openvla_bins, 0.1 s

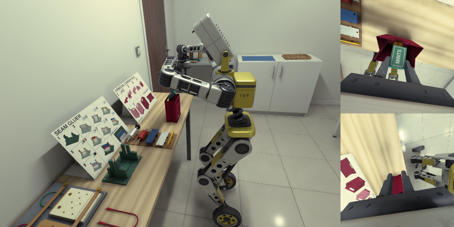R 99 -277 1447, 8 88 48, 96 6 -27, 24. L 20 -152 1310, 7 88 47, 24 -48 85, 39. Base. Camera 707, -7 -88 -48

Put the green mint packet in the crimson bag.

128 128 128 128 128 128 56 129 140 135 128 128 128 85 128 128 128
